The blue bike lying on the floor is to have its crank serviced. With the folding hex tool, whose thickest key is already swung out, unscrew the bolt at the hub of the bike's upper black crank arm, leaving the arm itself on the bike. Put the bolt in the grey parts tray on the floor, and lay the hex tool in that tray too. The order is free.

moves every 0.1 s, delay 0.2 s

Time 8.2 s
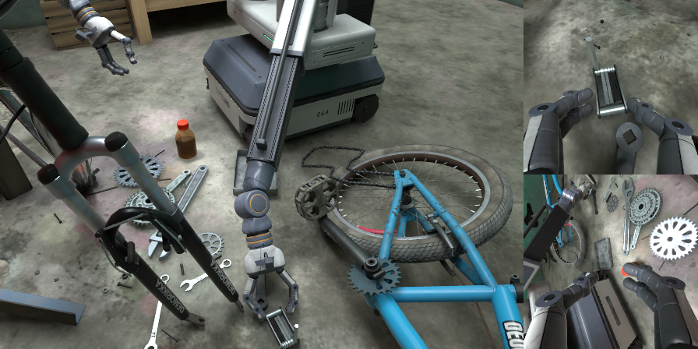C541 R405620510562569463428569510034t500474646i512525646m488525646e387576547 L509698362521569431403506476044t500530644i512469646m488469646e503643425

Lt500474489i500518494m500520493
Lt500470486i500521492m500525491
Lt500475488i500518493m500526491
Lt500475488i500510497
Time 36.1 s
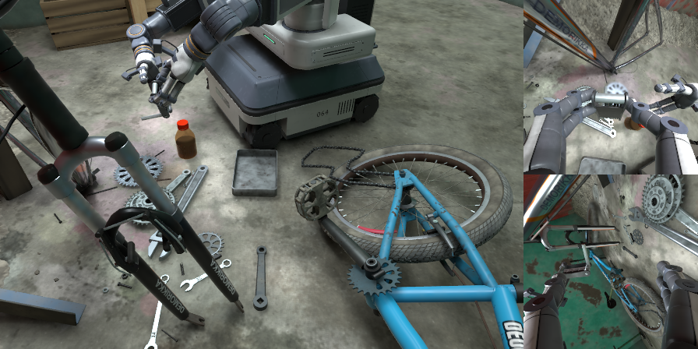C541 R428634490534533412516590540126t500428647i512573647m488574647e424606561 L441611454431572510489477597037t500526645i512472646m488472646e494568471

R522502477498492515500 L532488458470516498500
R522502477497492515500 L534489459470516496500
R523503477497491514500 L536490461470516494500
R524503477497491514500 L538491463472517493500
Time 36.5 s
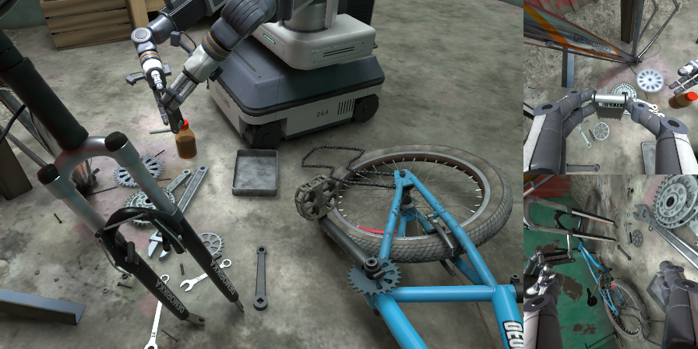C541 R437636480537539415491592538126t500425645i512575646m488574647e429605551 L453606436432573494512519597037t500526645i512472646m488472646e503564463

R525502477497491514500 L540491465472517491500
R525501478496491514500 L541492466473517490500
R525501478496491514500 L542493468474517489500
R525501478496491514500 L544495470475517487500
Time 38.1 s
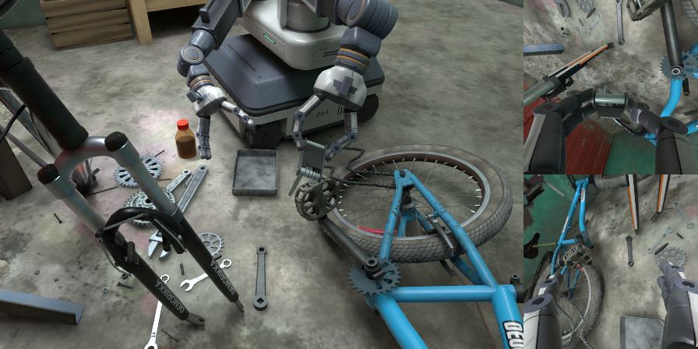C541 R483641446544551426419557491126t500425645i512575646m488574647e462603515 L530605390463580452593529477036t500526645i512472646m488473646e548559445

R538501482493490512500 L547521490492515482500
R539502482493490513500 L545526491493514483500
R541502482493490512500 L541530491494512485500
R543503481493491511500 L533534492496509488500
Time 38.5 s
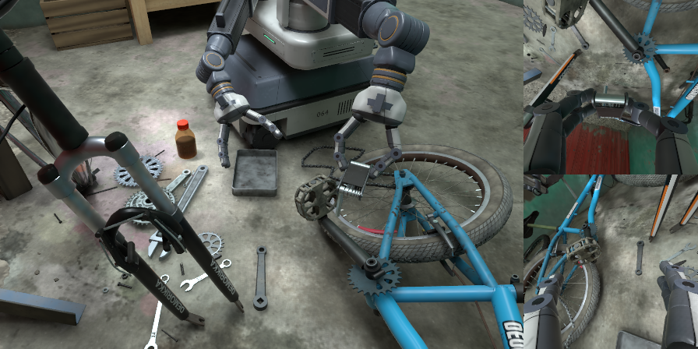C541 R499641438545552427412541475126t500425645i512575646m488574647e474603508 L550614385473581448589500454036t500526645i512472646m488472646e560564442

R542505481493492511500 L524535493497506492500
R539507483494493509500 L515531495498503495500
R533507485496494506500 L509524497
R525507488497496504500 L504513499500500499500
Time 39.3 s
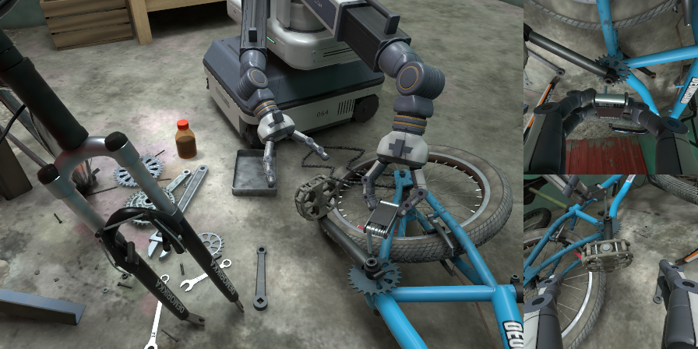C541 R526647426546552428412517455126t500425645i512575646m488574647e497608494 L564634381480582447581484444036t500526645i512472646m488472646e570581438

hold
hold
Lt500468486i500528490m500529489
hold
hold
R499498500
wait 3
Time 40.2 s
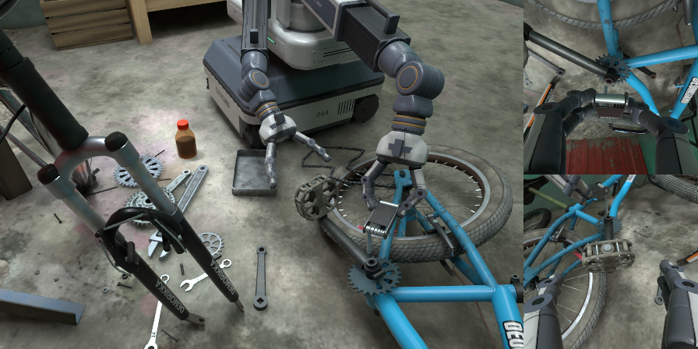C541 R526647426546552428412517455126t500425645i512575646m488574647e498609494 L564634381480582447581484444036t500526645i512473646m488473646e570581438

R504502495 L502501500498501502500
R508505489499499500500 L504504500496502503500
R511508484499499499500 L505507500495502504500
R512508483499499499500 L504507500495501505500
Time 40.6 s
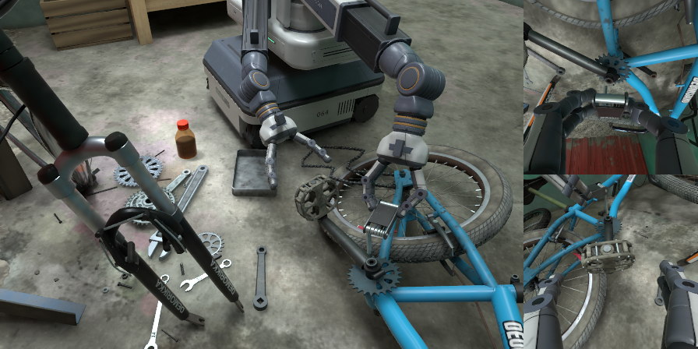C541 R527648424547552428412517455126t500425645i512575646m488574647e498609493 L565635381478581446581484444036t500526645i512473646m488473646e571582438

R512508484499499499500 L504506500495501505500
R511507485499499499500 L503505500496501504500
R508505488 L503504500
R506503492499499500500 L502503500499500501500
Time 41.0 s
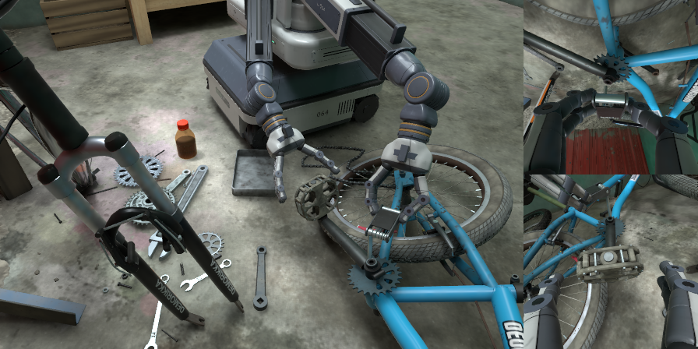C541 R532652417548550428413518454126t500425645i512575646m488574647e501613486 L566638380472576441581486443036t500526645i512473646m488473646e575587440

R503501496 L501501500
hold
hold
Rt500505500i500495500m500496500
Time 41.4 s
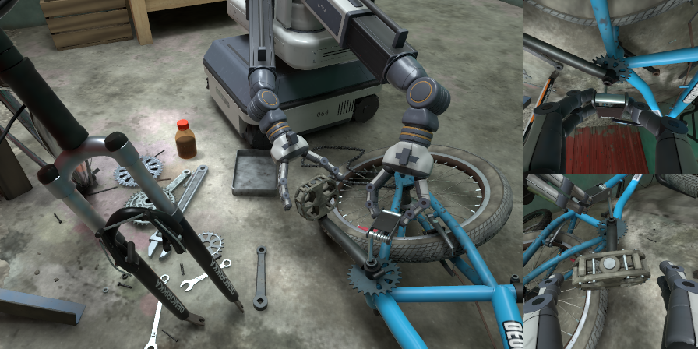C541 R534654414549549428414517453126t500425645i512575646m488574647e503615482 L567639380471575440581486443036t500526645i512473646m488473646e577589441

Rt500513500i500487500m500488500
Rm500488500
Rt500510500i500489500m500489500
Rt500507500i500489500m500489500
Rt500505500i500489500m500489500
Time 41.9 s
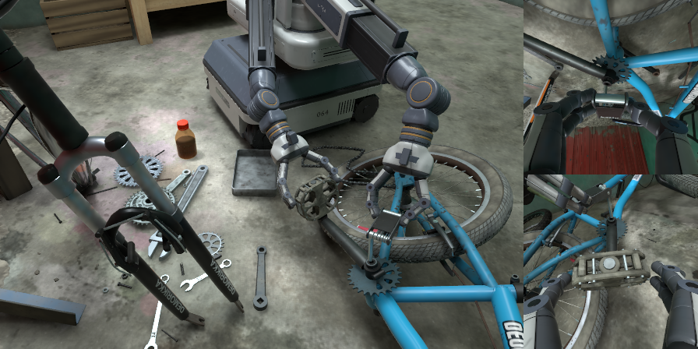C541 R534654414549549428414517453109t500437645i512562647m488563647e503616482 L567639380471575440581486443036t500526645i512473646m488473646e577589441

Ri500501500m500501500
Rt500509502i500492501m500493501
Rt500525502i500481501m500482501
Rt500536500i500469500m500469500
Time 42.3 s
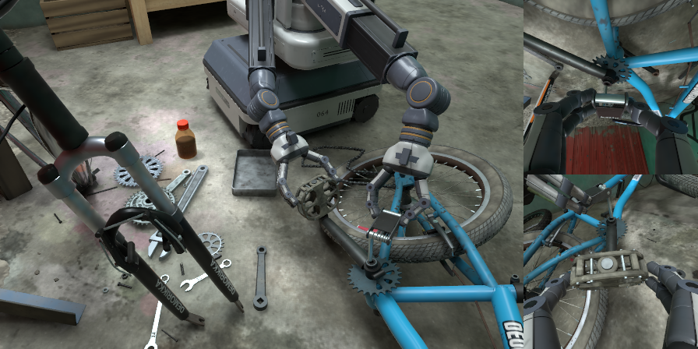C541 R534654414549549428414517453101t500439645i512558647m488558647e503616482 L567639380471575440581486443036t500526645i512473646m488473646e577589441

hold
R500498500500500500500t500540496i500467497m500467498
hold
hold
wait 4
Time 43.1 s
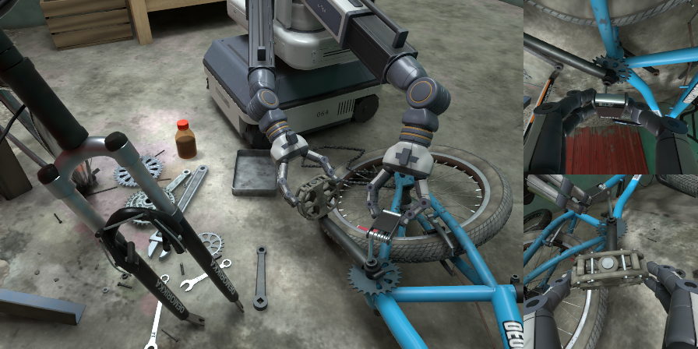C541 R534653415549550429414518453097t500441646i512555647m488556647e503615482 L567639380471575440581486443036t500526645i512473646m488473646e577589441

hold
R501498499
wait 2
L500500500
L501502499500500499500
L501502499
L501501500
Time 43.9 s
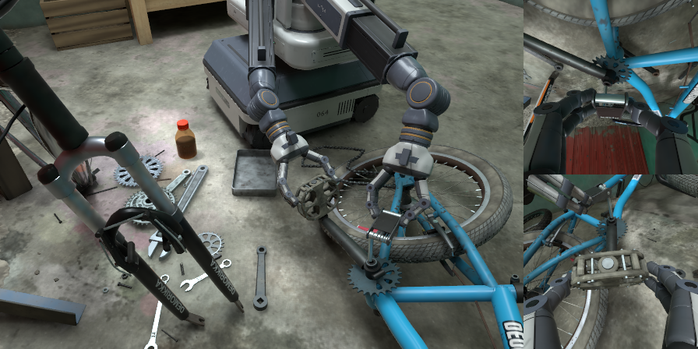C541 R534653415549550429414518453097t500441646i512555647m488556647e503615482 L567640380471575440581486443036t500526645i512473646m488473646e577590441

L501500500
hold
L501499499
hold
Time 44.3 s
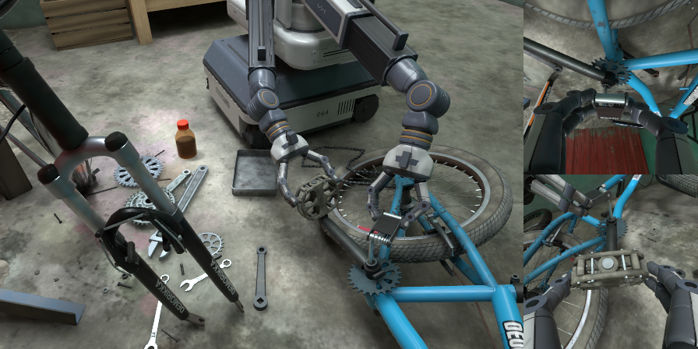C541 R534653415549550429414518453097t500441646i512555647m488556647e503615482 L567641380472575440581485443036t500526645i512473646m488473646e577591440

hold
hold
L499498501499499497500
L498499502497499495500
L496499503495500494500
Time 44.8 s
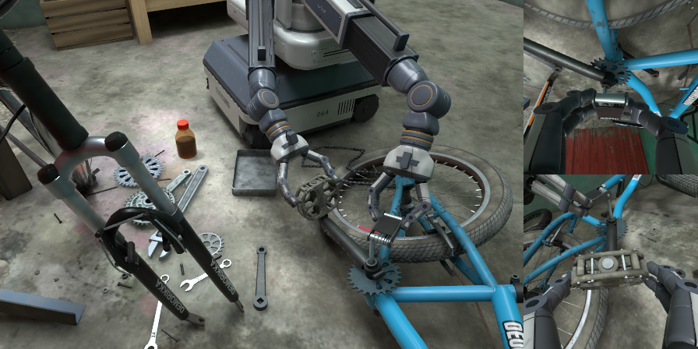C541 R534653415549550429414518453097t500441646i512555647m488556647e503615482 L568641380472575440581485443036t500526645i512473646m488473646e577591440

L496500503495500494500
L496500502496500494500
L497500502497500495500
L498500501498500497500
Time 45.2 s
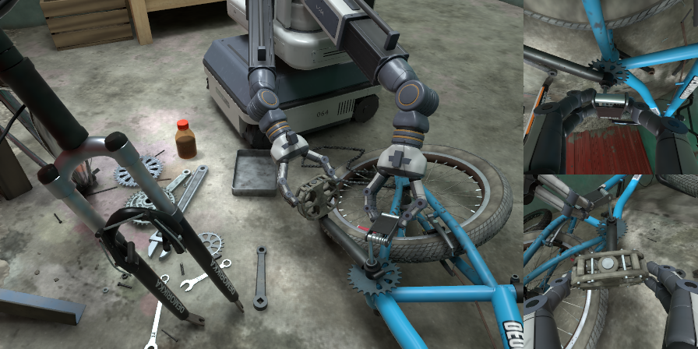C541 R534653415549550429414518453097t500441646i512555647m488556647e503615482 L566642380478574436580475445036t500526645i512473646m488473646e573592443

L499500501498500498500
hold
hold
hold
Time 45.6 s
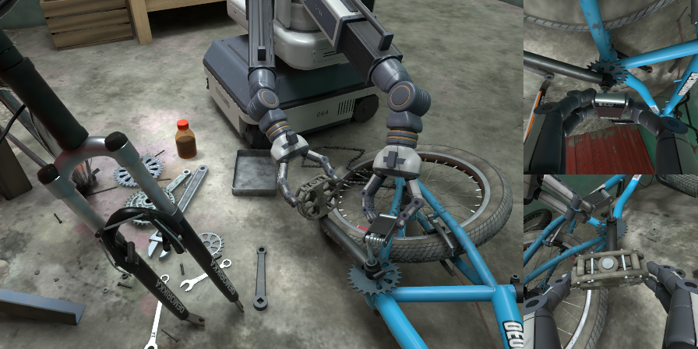C541 R534653415549550429414518453097t500441646i512555647m488556647e503615482 L566643381481573434578470445036t500526645i512473646m488473646e570593445

L499498501500497500500
L498498502499494501500
L496498503499492501500
L495499503499491501500
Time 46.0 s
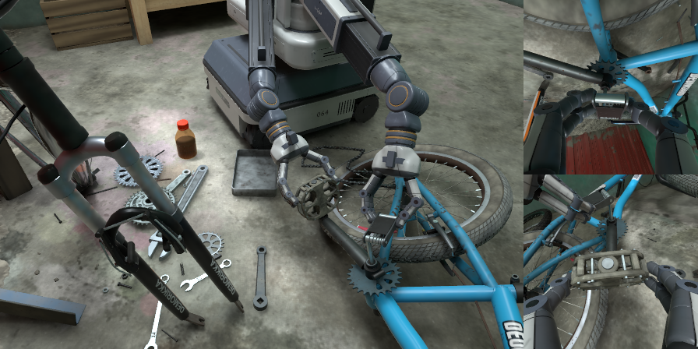C541 R534653415549550429414518453097t500441646i512555647m488556647e503615482 L565643381483573433580470447036t500526645i512473646m488473646e570593445

L494499503499490500500
L494499503499488500500
L493499504499488501500
R501498500 L493499504499488502500
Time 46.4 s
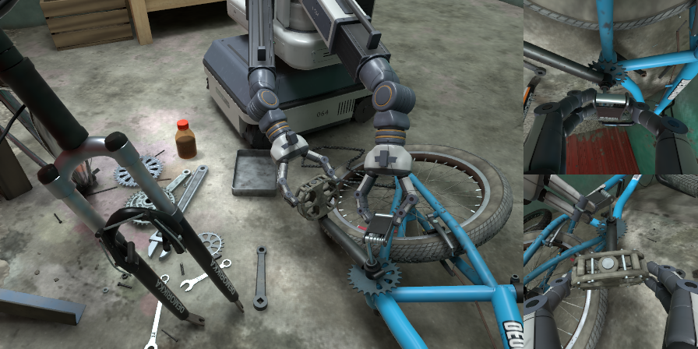C541 R534653414549550429414518453097t500442646i512556647m488556647e503615482 L564643382491572431586470458037t500527645i512473646m488473646e565593448

L493499504500488501500i500524491
L492498505502487501500
L491498505503486502500i500521492m500525490
Rt500537497i500465498m500465498 L491498504503486502500
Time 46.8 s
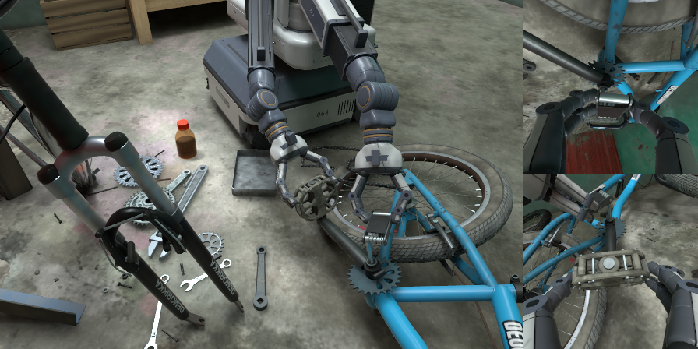C541 R533654414549550428414518453097t500443646i512557646m488557647e502615482 L562643383502571430591470472037t500529646i512477645m488475645e558593450

L490498504503487502500t500463484i500518494m500524491
L490498503503487503500
L490498503503486504500
L490498503503486504500
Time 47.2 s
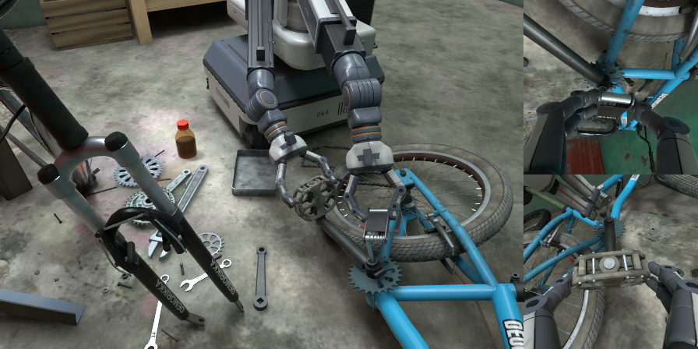C541 R533654414549550428413518453097t500443646i512557646m488557647e502615482 L560642384512574434595471485037t500531646i512478644m488476645e551591449

L490498502503486503500
L490498502503487504500
L490497501502487504500
L491497501502487504500
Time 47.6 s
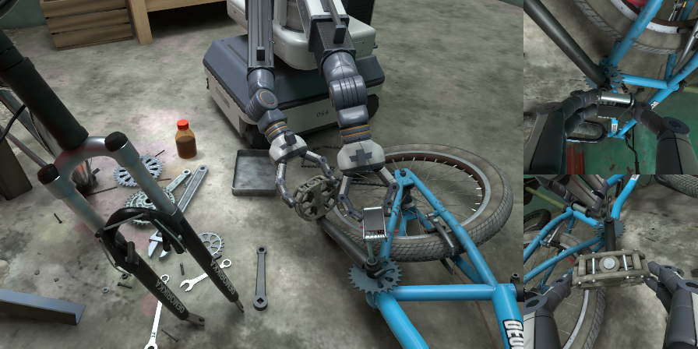C541 R533654414549550428413518453097t500443646i512557646m488557647e502615482 L557642385521577440596474500037t500530646i512478645m488476645e545590446

L492496500503487504500
L493496500503488504500
L494496500503489504500t500463484i500521493
L495497500502491503500
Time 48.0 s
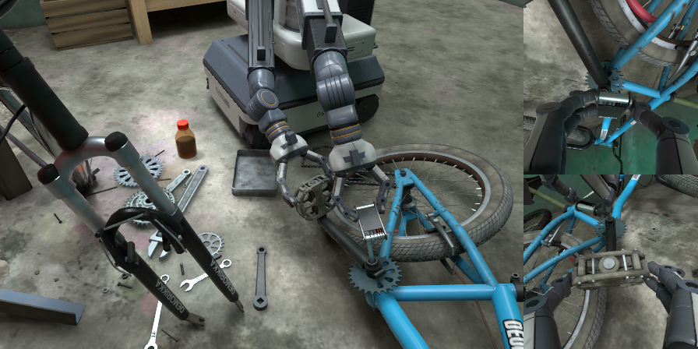C541 R534654415549550429414518453097t500443646i512557647m488557647e503615482 L555641385527581448596478515037t500529645i512476645m488474645e539588443

L497497500501494502500
L498497500
hold
hold
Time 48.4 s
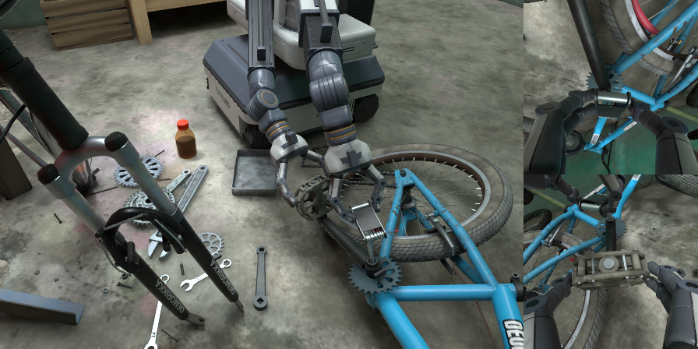C541 R534654415549550429414518453097t500442646i512556647m488557647e503615482 L553641385529583453595480525037t500528645i512475646m488473646e536586439

L497497500501495502500
L494496499503489504500
L492495498504485505500
L492495498504484506500
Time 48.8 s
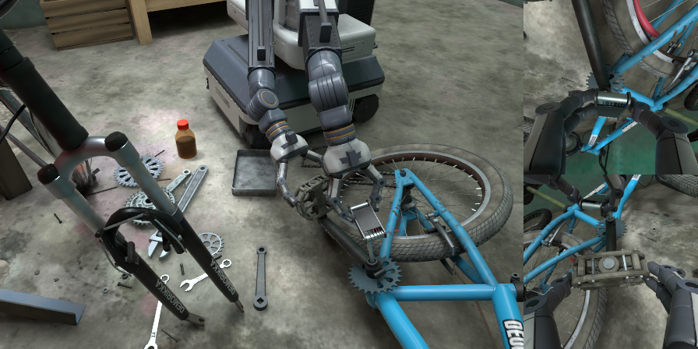C541 R534654415549550429414518453097t500442646i512556647m488557647e503615482 L552640385530584455594482529037t500528645i512475646m488473646e535586438

L492495497504483507500
L493494497504482508500t500465484i500524491m500527490
L493494496503482509500
L493495496502482509500
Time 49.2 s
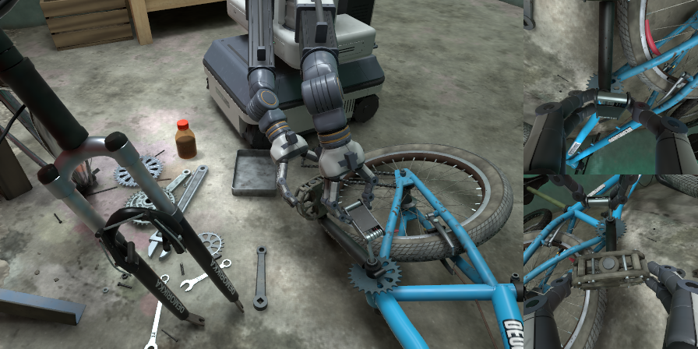C541 R534654415549550429414518453097t500442646i512556647m488557647e503615482 L549639384532589468586487549037t500527645i512475646m488473646e532582430

L494494496502482509500
L495494495502483510500
L496494495502483510500
L496494495501483510500
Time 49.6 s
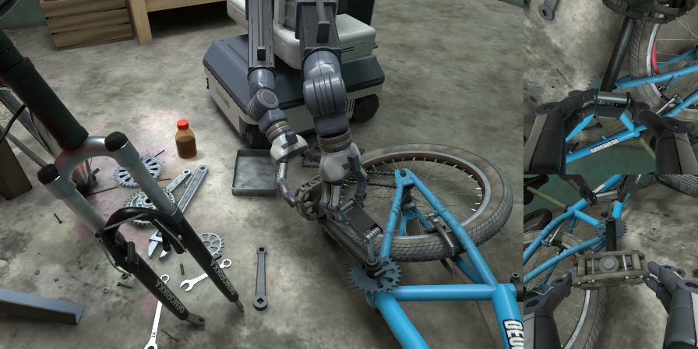C541 R534654415549550429414518453097t500442646i512556647m488557647e503615482 L546638383527594479572495570037t500527645i512475646m488473646e532579422

L497494494500483511500
L498494494500484511500
L499494495500484511500
L499494495499484512500
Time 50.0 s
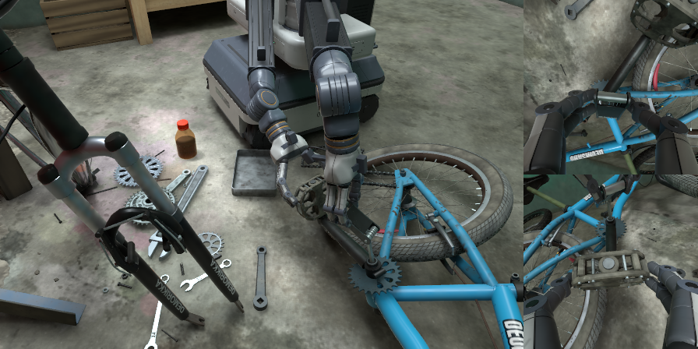C541 R534654415549550429414518453097t500442646i512556647m488557647e503615482 L544636380516598486553503585037t500527645i512475646m488473646e535576415

L500494495498484512500
L500494495498484512500
L500495495498484512500
L501495495497485512500
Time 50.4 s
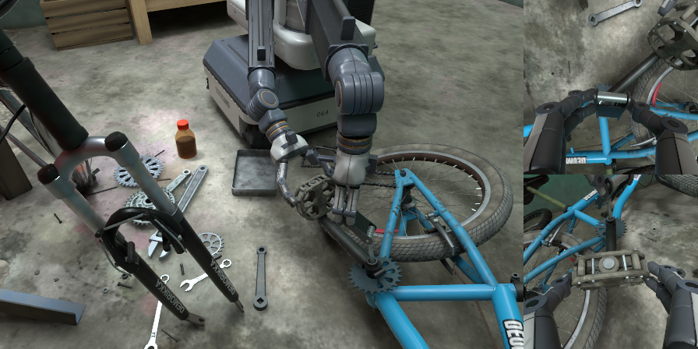C541 R534654415549550429414518453097t500442646i512556647m488557647e503615482 L544635378503599487531511594037t500527645i512475646m488473646e541574412

L502495496496485512500
L502495496495485512500
L502495497494485512500
L502496497494485512500
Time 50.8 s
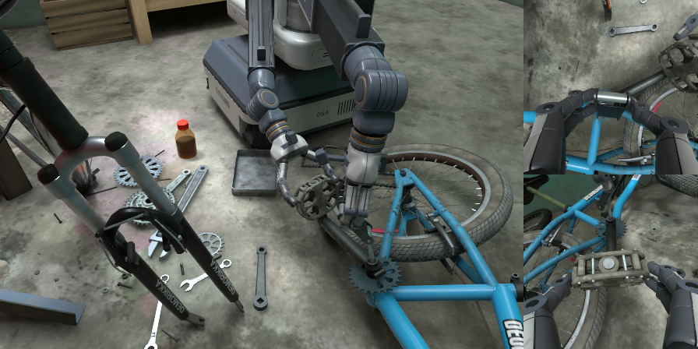C541 R534654415549550429414518453097t500442646i512556647m488557647e503615482 L544633376489598483507518598037t500527645i512474646m488473646e548573412

L503496498493485512500
L503496499492486512500
L503496500491486511500
L503497500491486511500
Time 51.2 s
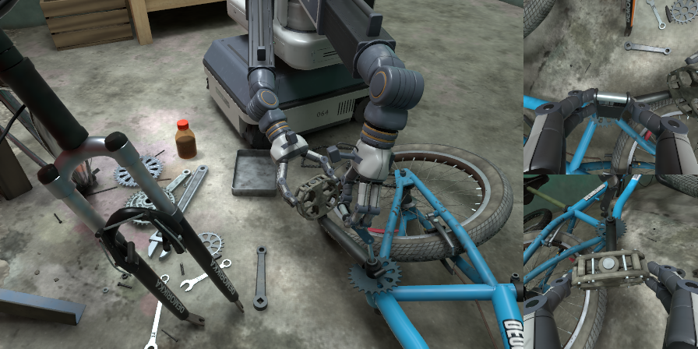C541 R534654415549550429414518453097t500442646i512556647m488557647e503615482 L544632375477593472482524595037t500527645i512474646m488473646e555574416

L503497500490486511500
L503497501489487511500
L503498502488487510500
L503498502488487509500
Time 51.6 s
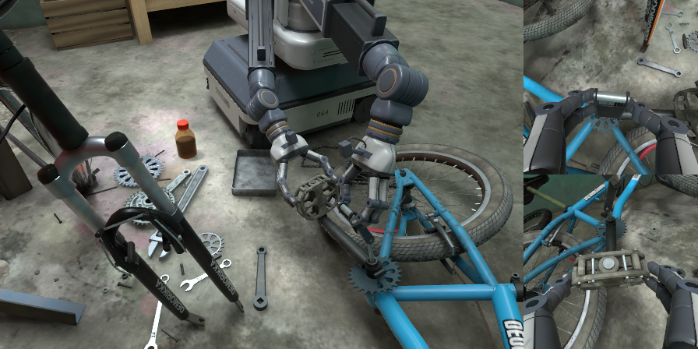C541 R534654415549550429414518453097t500442646i512556647m488557647e503615482 L545631375470585456459530586036t500527645i512474646m488473646e559577425

L502499502488487509500
L502499502487487509500
L503499503487487509500
L503499503487487508500
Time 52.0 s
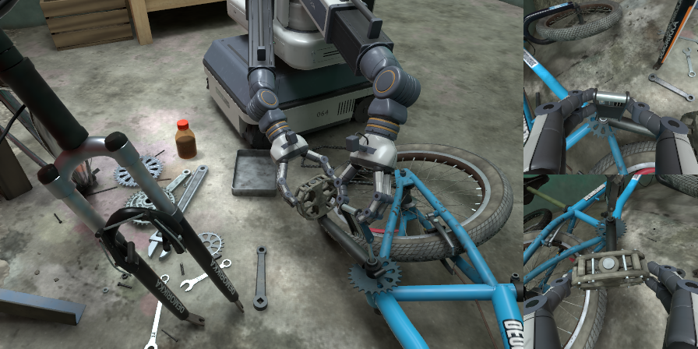C541 R534654415549550429414518453097t500442646i512556647m488557647e503615482 L546631375468572439439534572036t500527645i512474646m488473646e561583436

L502500503487488507500
L501500503489490505500
L501499502493494502500
hold
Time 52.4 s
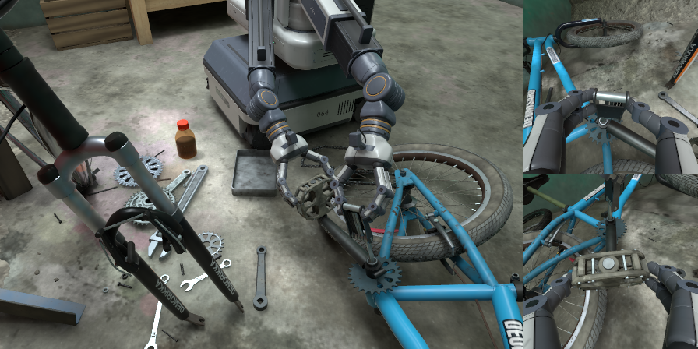C541 R534654415549550429414518453097t500442646i512556647m488557647e503615482 L547631376472557423423535554036t500527645i512474646m488473646e559590446

L501499499498500498500
hold
hold
L500498500500500500500
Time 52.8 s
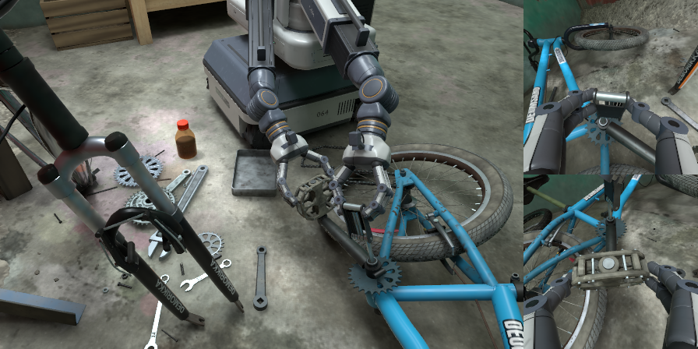C541 R534654415549550429414518453097t500442646i512556647m488557647e503615482 L547631376474554420421535550036t500527645i512474646m488473646e558592449

hold
hold
hold
L500498500500500500500
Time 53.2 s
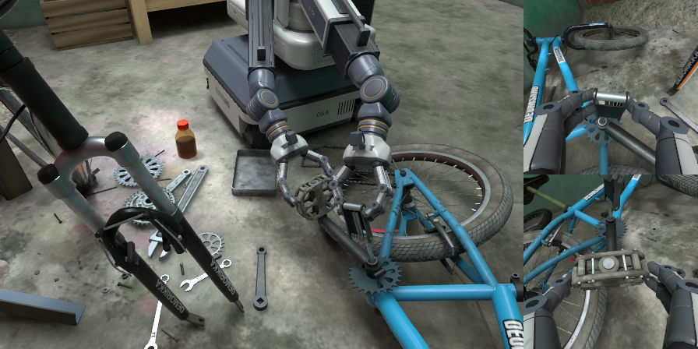C541 R534654415549550429414518453097t500442646i512556647m488557647e503615482 L547631376473554420420534550036t500527645i512474646m488473646e559592449

hold
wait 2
Lt500468486i500524491m500527490
Lt500484495i500512497m500513497
Lt500501500i500500501m500500501
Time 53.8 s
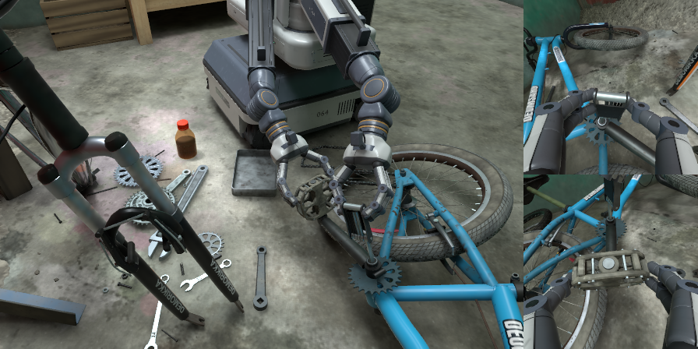C541 R534654415549550429414518453097t500442646i512556647m488557647e503615482 L547631376473554421420533550037t500527645i512474646m488473646e559592449

Lt500502500i500498500m500498500
Lt500502500i500497500m500497500
Lt500502499i500496499m500496499
Lt500508500i500492500m500492500
Lt500509500m500494500
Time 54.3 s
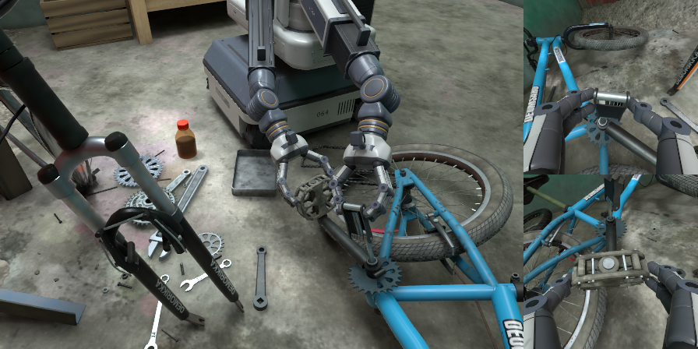C541 R534654415549550429414518453097t500442646i512556647m488557647e503615482 L547631376473554420420534550043t500530645i512471647m488470647e559592449

Lt500509500i500494500
Lt500503500m500498500
hold
L499498500501500495500t500503501i500495500m500495500
